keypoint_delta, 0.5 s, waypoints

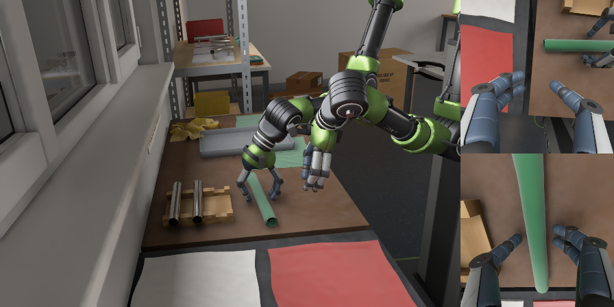R 45 549 987, 0 100 0, 99 0 15, 49, tips 0 -33 146, 12 33 147, -12 32 147. L 153 437 846, -27 96 -2, -6 0 100, 39, tips 0 29 145, 12 -28 147, -12 -28 147. Base. Camera 1370, -3 39 92, 100 7 0

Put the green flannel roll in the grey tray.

R500500500520500503480500497t500512500i500489500m500490500 L500500500500500505500500496t500500500i500500499m500500500 B500500500
